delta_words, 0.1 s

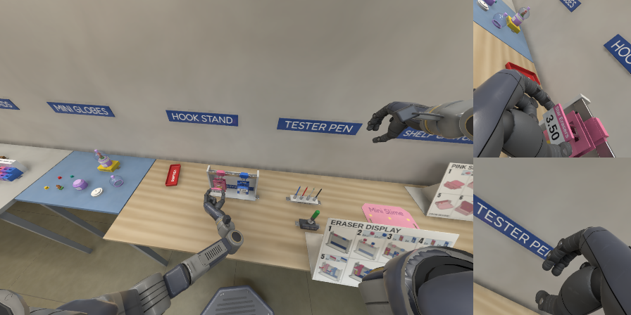R 405 277 374, 5 94 33, 15 -33 93, 27, tips 16 26 124, 23 67 126, 7 67 125, -10 40 66, -21 39 59. L -100 655 416, 13 4 99, 99 1 -13, 30, tips 15 -15 124, 15 -74 125, 7 -45 63, -10 -43 56, -22 -42 51. Base. Camera 830, 0 71 70, 100 0 0

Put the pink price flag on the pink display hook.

R away 1 close 1t500499500i500500500m500500500r500500500l499500500 L right 2 up 1 away 5 tipaway 0 close 15t501483497i502517496m500500501r500501500l501500500 B500500500
